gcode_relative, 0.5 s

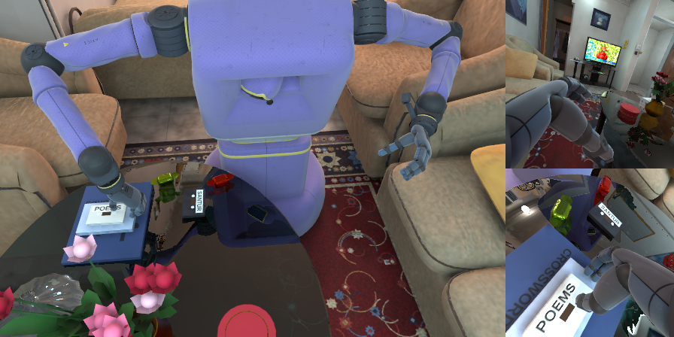R 454 -422 53, -1 -47 -88, 1 88 -47, 34, tips 17 16 105, 26 65 106, 7 65 106. L 486 277 201, 28 -81 -52, -96 -19 -23, 83, tips 17 11 104, 26 -92 107, 7 -92 107. Camera 1065 -105 814, -69 4 -72, 8 100 -2

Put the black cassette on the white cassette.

T1 G91 G1 X-0.2 Y2.4 Z7.2 A0.0 B0.0 C0.0 S35.7
T1 M100 (thumb) -0.2 -0.9 -0.1
